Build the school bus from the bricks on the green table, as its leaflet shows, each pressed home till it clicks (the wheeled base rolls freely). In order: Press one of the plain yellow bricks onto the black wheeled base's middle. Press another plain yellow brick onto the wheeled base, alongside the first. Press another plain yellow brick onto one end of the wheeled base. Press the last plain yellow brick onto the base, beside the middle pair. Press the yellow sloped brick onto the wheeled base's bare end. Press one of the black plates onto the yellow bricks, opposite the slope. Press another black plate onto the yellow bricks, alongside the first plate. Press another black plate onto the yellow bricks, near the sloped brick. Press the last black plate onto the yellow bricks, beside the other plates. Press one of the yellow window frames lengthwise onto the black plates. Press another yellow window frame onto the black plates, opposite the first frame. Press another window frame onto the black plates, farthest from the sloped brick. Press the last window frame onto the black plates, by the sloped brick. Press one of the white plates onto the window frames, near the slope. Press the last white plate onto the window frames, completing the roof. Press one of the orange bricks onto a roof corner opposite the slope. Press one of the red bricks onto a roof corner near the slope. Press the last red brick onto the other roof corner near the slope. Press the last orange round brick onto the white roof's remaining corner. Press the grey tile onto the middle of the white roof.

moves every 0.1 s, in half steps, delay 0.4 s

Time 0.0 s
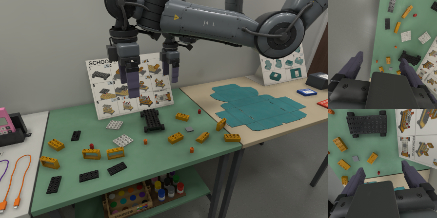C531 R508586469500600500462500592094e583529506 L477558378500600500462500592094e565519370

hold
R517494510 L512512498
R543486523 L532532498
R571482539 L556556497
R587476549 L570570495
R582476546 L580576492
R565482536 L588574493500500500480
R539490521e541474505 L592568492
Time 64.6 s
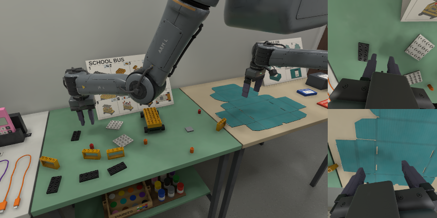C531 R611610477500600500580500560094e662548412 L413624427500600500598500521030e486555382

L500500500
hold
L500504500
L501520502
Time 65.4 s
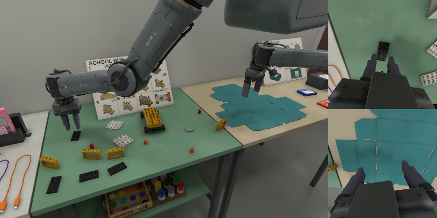C531 R612610477500600500580500560094e662548412 L402626421500600500598500521030e477550381

L498510501
hold
hold
L500500500500500500484
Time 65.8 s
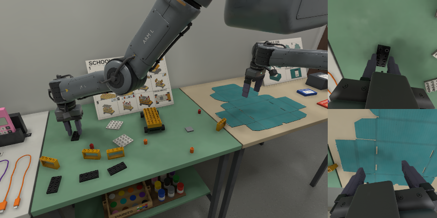C531 R612610477500600500580500560094e662548412 L403634422500600499598500521030e474548381

hold
L500502500
hold
hold
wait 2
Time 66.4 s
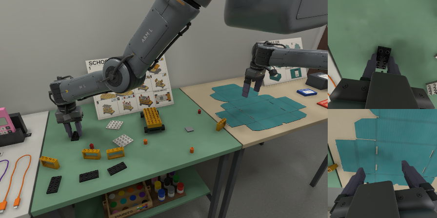C531 R612610477500600500580500560094e662548412 L402635422500600499598500521030e474547382

hold
L502484499
L504468501
L522462507
L548460510
L584470513
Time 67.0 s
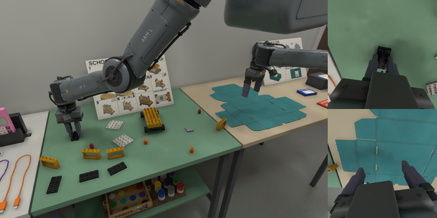C531 R612610477500600500580500560094e662548412 L402635422500600499598500521024e474547382

L610480517499498498500
L623486519
L623484521500498500500
L623484521500498500500
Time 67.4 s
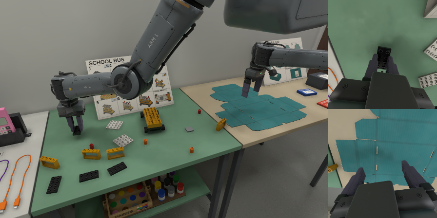C531 R611610477500600500580500560094e662548412 L408627423500600500598500521024e481553380

L625486521499498498500
L626486523499498498500
L623486521
L622490522499498498500
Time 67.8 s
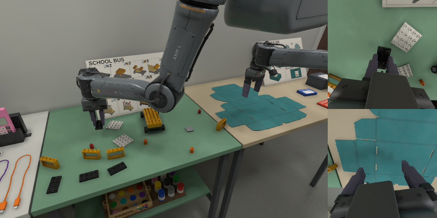C531 R612610477500600500580500560094e662548412 L433623427500600500598501522024e505562380

L622494522
L615496522502498499500
L606500518
L580508512
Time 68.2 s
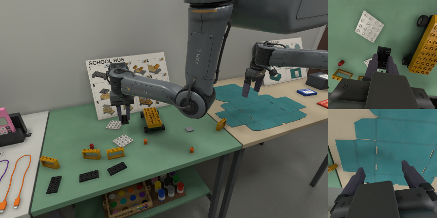C531 R612610477500600500580500560094e662548412 L460619431500600499597501523024e527565377

L550512510499500498500
L522508507
hold
hold
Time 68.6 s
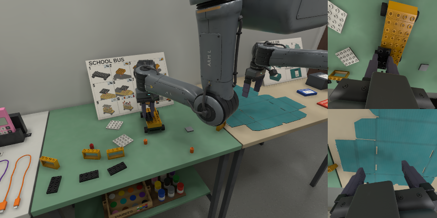C531 R612610477500600500580500560094e662548412 L486618436500600500597500525024e537564366

L499500498
hold
L499502498
L498506499
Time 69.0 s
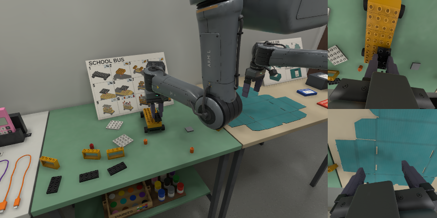C531 R612610477500600500580500560094e662548412 L493620437500600500597500525024e537564363

L498506501
L498504501
L500504500
hold
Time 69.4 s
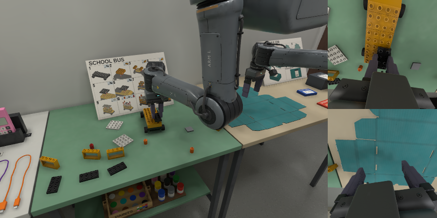C531 R612610477500600500580500560094e662548412 L493620437500600500597500525024e538564363

L502504499
hold
L500502500
hold
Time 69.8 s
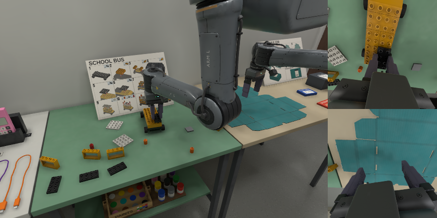C531 R612610477500600500580500560094e662548412 L492621437500600500597500525024e537564363

hold
hold
L499510498
L499516498
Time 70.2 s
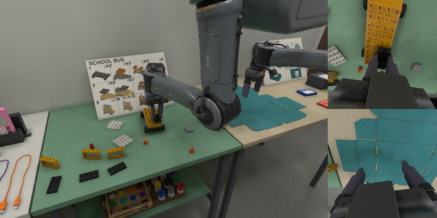C531 R612610477500600500580500560094e662548412 L493621437500600500597500525024e536564362

L501522496
L500528494
hold
hold
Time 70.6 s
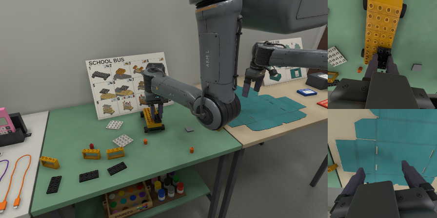C531 R612610477500600500580500560094e662548412 L492621437500600500597500525024e536564362

L502512491
L502502491
L501500496
hold
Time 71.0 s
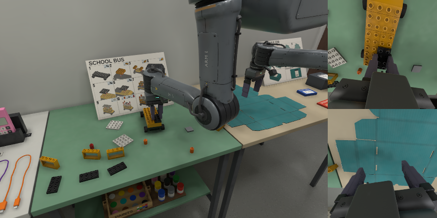C531 R611610477500600500580500560094e662548412 L492622438500600501597500525024e535564362

hold
L499500498
hold
hold
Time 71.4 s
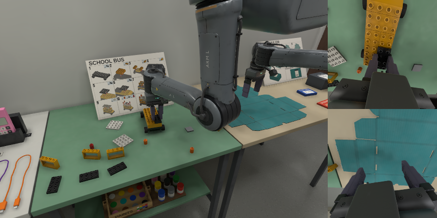C531 R612610477500600500580500560094e662548412 L493622437500600500597500525024e536564362

L500500500500498500510
L500500500500498500506
hold
hold
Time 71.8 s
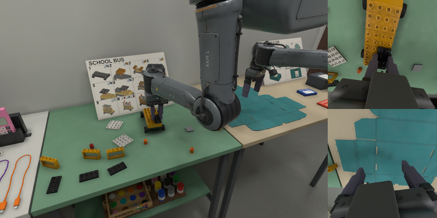C531 R612610477500600500580500560094e662548412 L493622437500600500597500525024e536564362

hold
hold
hold
hold
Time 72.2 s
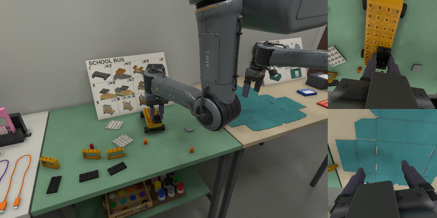C531 R612610477500600500580500560094e662548412 L493622437500600500597500526032e536564362

L500494500
L498484499
L486476487500494500500
L472472472500484500532
L447484448498470501500
L425502429498458501500
L415510419500452500500
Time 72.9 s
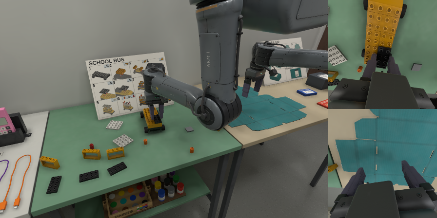C531 R612610477500600500580500560094e662548412 L492621437500600500597500526030e537564362

L414510417500452500500
L414508417500450500500
L412508416499450502500
L410508416499450502500
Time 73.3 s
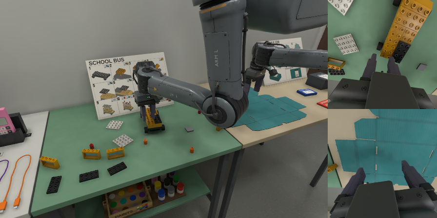C531 R612610477500600500580500560094e662548412 L481617426501600500589500546030e542563364

L410508416499450502500
L410508418500450500500
L410506416500450500500
L410506416499452502500
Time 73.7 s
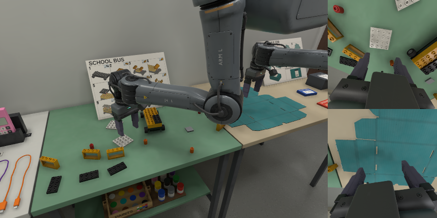C531 R612610477500600500580500560094e662548412 L462620407501600500566499575062e541564369

L412508416499452502500
L412508416498450501500
L412510418498450501500
L415510421499456502500
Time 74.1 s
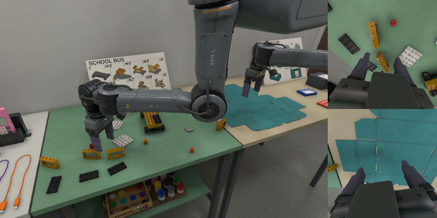C531 R612610477500600500580500560094e662548412 L443621389501600501532499595062e530565373

L425508429501466502500
L443506447500480500500
L462506465
L481504482
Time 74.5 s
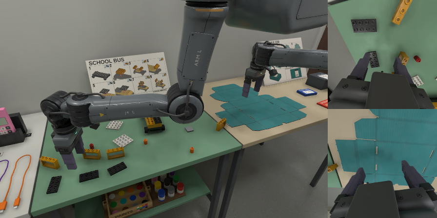C531 R612610477500600500580500560094e662548412 L423624370501600500495500600062e513564370

hold
hold
hold
L502520501
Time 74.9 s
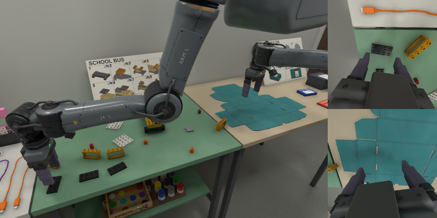C531 R611610477500600500580500560094e662548412 L410625358501600501478500598062e500561367

L502540501
L502540501
L500532500
L498520501
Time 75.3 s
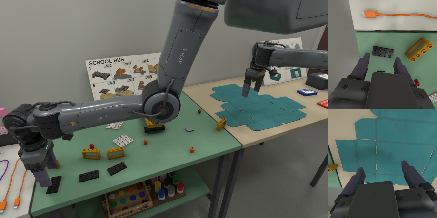C531 R612610477500600500580500560094e662548412 L410625357500600500478500598062e499561366

L500510500
L500504500
hold
hold
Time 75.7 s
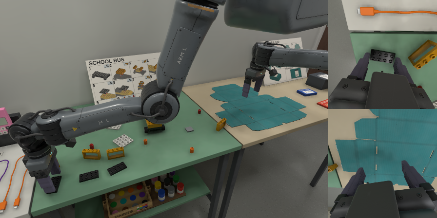C531 R612610477500600500580500560094e662548412 L410634357501600500478500598062e498561365

L498500501500500500484
hold
L500500500
hold
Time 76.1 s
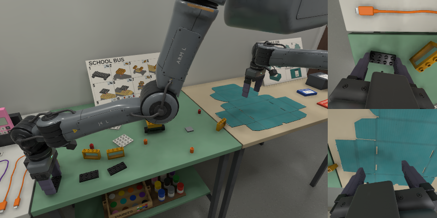C531 R612610477500600500580500560094e662548412 L410635357500600500478500598062e498561365

hold
hold
hold
hold
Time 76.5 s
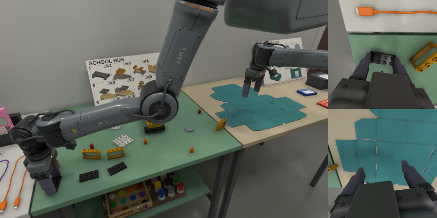C531 R612610477500600500580500560094e662548412 L410635357500600500478500598057e498561365

L500484500
L502468501
L514460513
L529458532
L552464555
L569472573
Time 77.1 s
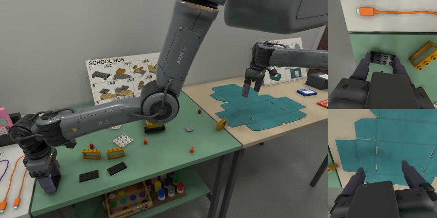C531 R612610477500600500580500560094e662548412 L410633357500600500478500598056e498561365

L579478581500498500500
L579482581
L579488581
L580492583e565500504
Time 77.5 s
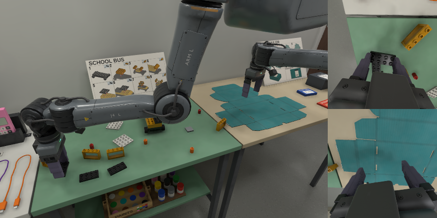C531 R611610477500600500580500560094e662548412 L418624366500600500478500598056e506563369

L580494584
L580494583502498499500
L580494583
L580492583
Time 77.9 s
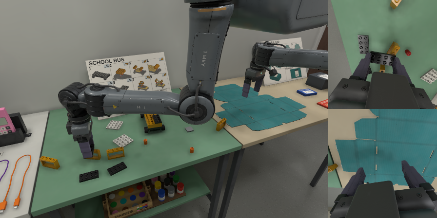C531 R612610477500600500580500560094e662548412 L436620384500600500477500597056e524565371

L578492583
L577494581499498498500
L578494583
L577492581
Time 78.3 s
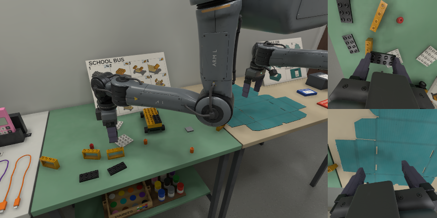C531 R612610477500600500580500560094e662548412 L454619403500600500476500597056e536564367

L572494576
L563498568
L546506550
L528514530
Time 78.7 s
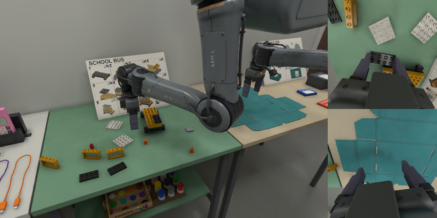C531 R612610477500600500580500560094e662548412 L472617421500600500476500597056e538564360

L512510513
hold
L498500501
hold
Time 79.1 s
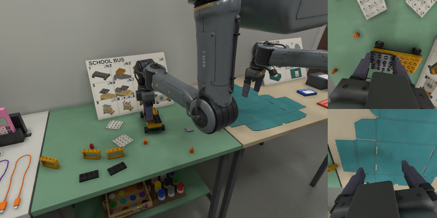C531 R612610477500600500580500560094e662548412 L484617434500600500476500597056e533564358

hold
L498506499500498500500
L497512497
L498512499
L500508500
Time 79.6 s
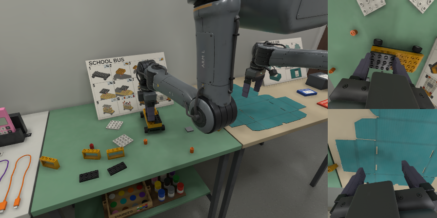C531 R612610477500600500580500560094e662548412 L485618435500600500476500597056e533564358

hold
L502502499
L502502499
L500504500
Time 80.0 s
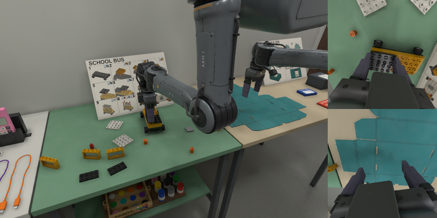C531 R612610477500600500580500560094e662548412 L485620435501600500475500597056e533564358

hold
L500502500
L500502500
hold
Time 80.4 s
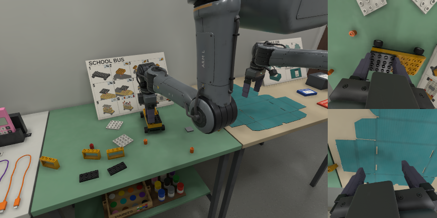C531 R612610477500600500580500560094e662548412 L485621435501600500475500597056e533564358

hold
L500510500
L500518500
L501524498
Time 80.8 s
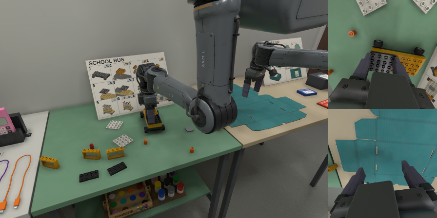C531 R612610477500600500580500560094e662548412 L485621435501600500475500597056e533564358

L502528493
hold
L502522491
L502512491
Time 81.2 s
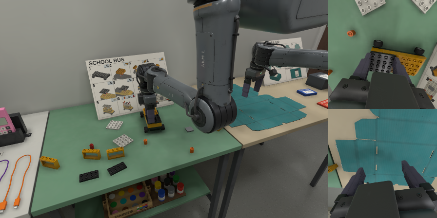C531 R611610477500600500580500560094e662548412 L485622436500600501475499597056e533564358

L502504491
L502500493
hold
L500500500
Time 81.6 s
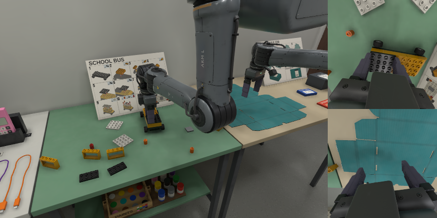C531 R611610477500600500580500560094e661548411 L485622436500600501475499597056e532564359

hold
hold
L500500500500500500510
L500500500500498500506
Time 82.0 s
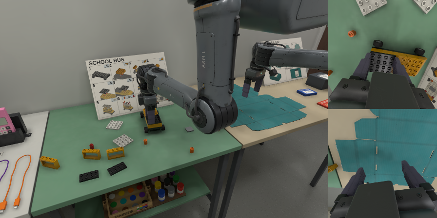C531 R612610477500600500580500560094e662548412 L485622435500600501475500597056e533564358

hold
hold
hold
hold
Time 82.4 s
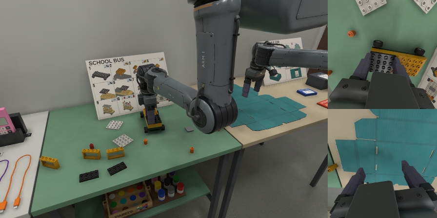C531 R612610477500600500580500560094e662548412 L485622435500600501475499597056e533564358

hold
hold
L500494500
L499486496
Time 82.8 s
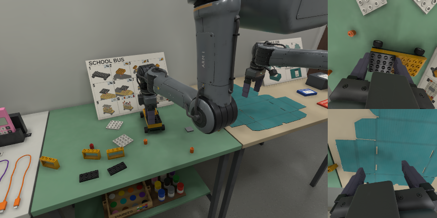C531 R612610477500600500580500560094e662548412 L485622435500600501474500597062e533564358

L490476484
L477472469500500500468
L458484443500498500500
L442502420500496500500
L434510408498496501500
L434510406498496501500
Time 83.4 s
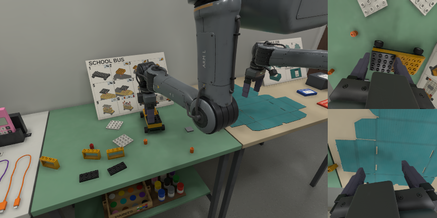C531 R612610477500600500580500560094e662548412 L484619434500600501474499597062e533564357

L431510404501496502500
L432510406501496502500
L432510406498496501500
L430510407498496501500
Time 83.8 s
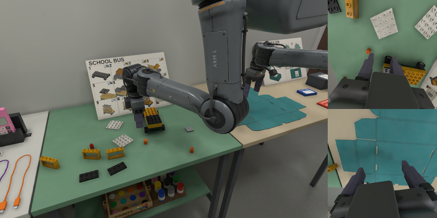C531 R612610477500600500580500560094e662548412 L472618417501600501472500596035e540563358

L430510405499496502500
L432512406499496502500
L435514411498496501500
L440514423500496500500
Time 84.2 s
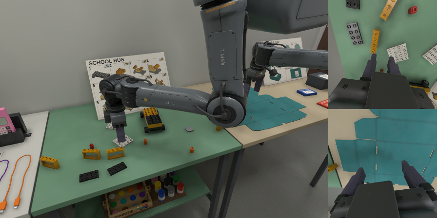C531 R612610477500600500580500560094e662548412 L458620396501600501469499595030e542563365

L454512442
L471510462
L487506481
hold
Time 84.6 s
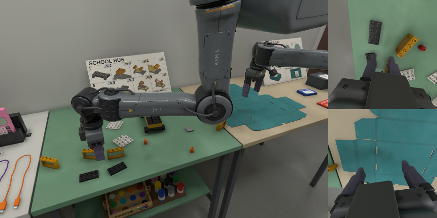C531 R612610477500600500580500560094e662548412 L443623376501600500466500594030e533565371

hold
hold
L500520500
L498540501
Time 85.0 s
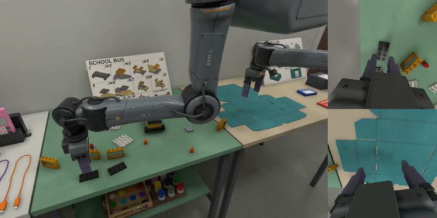C531 R612610477500600500580500560094e662548412 L436625366501600501465499594030e526565371

L501540502
L501532502
L500522500
L499512498
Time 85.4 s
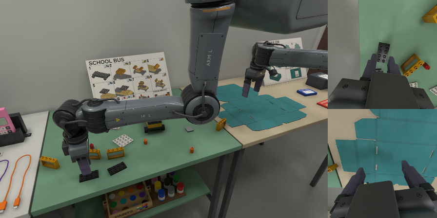C531 R612610477500600500580500560094e662548412 L436628366500600501465500594030e526565371

hold
L500500500
L501500502500500500484
hold
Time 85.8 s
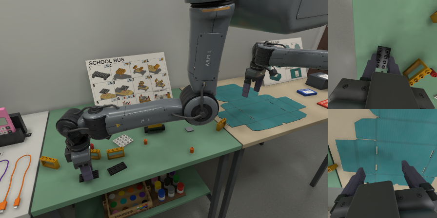C531 R612610477500600500580500560094e662548412 L436635366500600501465500594030e525565370

hold
hold
hold
hold
L500484500
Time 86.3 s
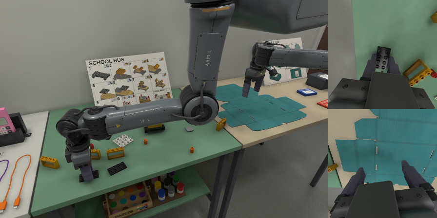C531 R612610477500600500580500560094e662548412 L436635367500600501465500594028e525565370

L502468501
L507454513500510500500
L518446528500524500500
L536452559500540500500
